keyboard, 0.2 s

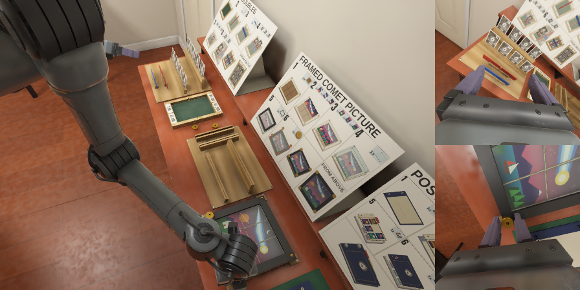R 38 771 160, -1 100 0, 97 1 22, 31. L -374 635 1012, 76 53 38, 60 -34 -72, 94. Base. Camera 807, 0 78 62, 100 1 0

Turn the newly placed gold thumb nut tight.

R> r1 q15
